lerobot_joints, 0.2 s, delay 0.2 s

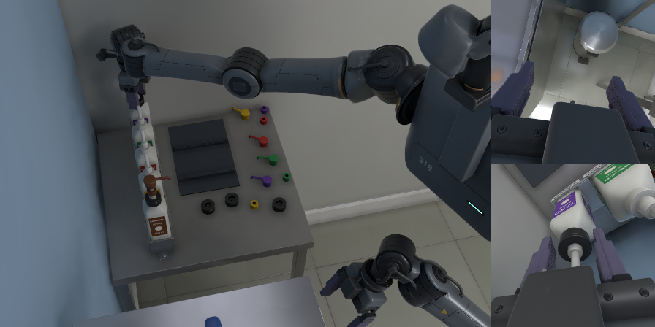R joints 56 49 28 20 42 -88 129, 383 -820 975, 0 0 -100, 72 69 0, 50. L joints 12 19 -57 132 -1 -100 45, 350 -3 976, 47 -15 -87, -30 -96 0, 94. Torso joints 477. Base. Camera 864 371 2243, -36 -51 -78, -81 58 0
{"right_j1.pos": 55.7, "right_j2.pos": 49.0, "right_j3.pos": 28.4, "right_j4.pos": 20.5, "right_j5.pos": 42.3, "right_j6.pos": -88.2, "right_j7.pos": 129.1, "right_grip.pos": 53, "left_j1.pos": 11.9, "left_j2.pos": 18.5, "left_j3.pos": -57.3, "left_j4.pos": 131.6, "left_j5.pos": -0.9, "left_j6.pos": -100.0, "left_j7.pos": 44.5, "left_grip.pos": 100, "t1.pos": 476.7, "forward.pos": 0.0, "left.pos": 0.0, "turn_left.pos": 0.0}

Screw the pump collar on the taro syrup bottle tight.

{"right_j1.pos": 48.3, "right_j2.pos": 48.0, "right_j3.pos": 31.8, "right_j4.pos": 29.2, "right_j5.pos": 29.9, "right_j6.pos": -92.9, "right_j7.pos": 97.8, "right_grip.pos": 53, "left_j1.pos": 11.9, "left_j2.pos": 18.5, "left_j3.pos": -57.3, "left_j4.pos": 131.6, "left_j5.pos": -0.9, "left_j6.pos": -100.0, "left_j7.pos": 44.6, "left_grip.pos": 100, "t1.pos": 477.1, "forward.pos": 0.1, "left.pos": 0.2, "turn_left.pos": 0.0}
